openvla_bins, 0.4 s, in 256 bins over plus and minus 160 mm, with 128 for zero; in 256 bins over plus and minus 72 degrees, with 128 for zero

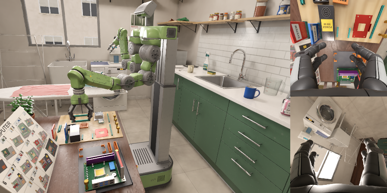R -337 -536 1892, -47 34 81, -56 59 -57, 126, tips 18 -74 147, 18 74 147, -18 74 147, -18 -74 147. L -367 123 1001, -3 94 33, 94 -9 34, 64, tips 19 40 146, 18 -40 146, -18 -40 146, -18 40 146. Base. Camera 1381, 4 -94 -34

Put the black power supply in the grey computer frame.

128 128 129 128 128 128 255 128 128 128 128 128 128 128 128 128 128 128 128 81 114 174 128 127 128 132 128 128 128 128 128 128 128 128 128 128 128 128 128 128 128
